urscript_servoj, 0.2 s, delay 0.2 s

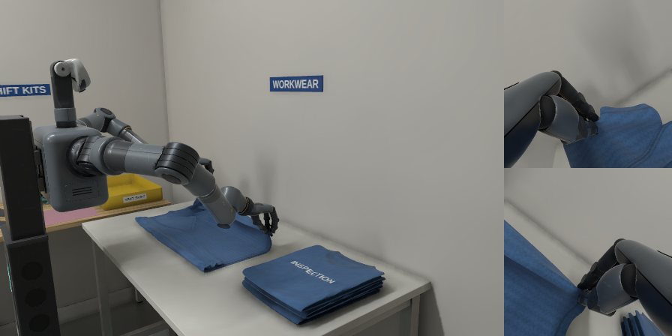R joints 59 82 -96 106 -9 -34 114, 628 -303 883, 35 -2 -94, 94 -1 35, 0, tips 16 36 124, 24 50 125, 6 53 126, -13 48 121. L joints 85 72 -107 114 15 -49 107, 654 173 976, 34 0 -94, -94 -2 -34, 0, tips 16 -38 124, 24 -52 125, 6 -52 125, -13 -48 121. Torso joints 654. Base. Camera -221 -1450 1405, 55 81 -20, 82 -57 -3
servoj([1.0352, 1.4346, -1.6803, 1.8529, -0.1597, -0.5855, 1.9867]) # right
rq_move(255) # right
set_thumb([0.016, 0.036, 0.124]) # right
set_index([0.024, 0.050, 0.125]) # right
set_middle([0.006, 0.053, 0.126]) # right
set_ring([-0.013, 0.048, 0.121]) # right
servoj([1.4884, 1.2515, -1.8634, 1.9981, 0.2681, -0.8498, 1.8646]) # left
rq_move(255) # left
set_thumb([0.016, -0.038, 0.124]) # left
set_index([0.024, -0.052, 0.125]) # left
set_middle([0.006, -0.052, 0.125]) # left
set_ring([-0.013, -0.048, 0.121]) # left
set_torso([0.654])
set_base([0.000, 0.000, 0.0000])

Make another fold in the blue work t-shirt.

servoj([0.8507, 1.4939, -1.6040, 1.9165, -0.5608, -0.6906, 2.2637]) # right
set_thumb([0.021, 0.068, 0.109]) # right
set_index([0.022, 0.031, 0.116]) # right
set_middle([0.006, 0.042, 0.120]) # right
set_ring([-0.012, 0.049, 0.121]) # right
servoj([1.3236, 1.3738, -1.9137, 2.2613, -0.1667, -1.0769, 2.0783]) # left
set_thumb([0.021, -0.072, 0.109]) # left
set_index([0.022, -0.033, 0.116]) # left
set_middle([0.006, -0.041, 0.119]) # left
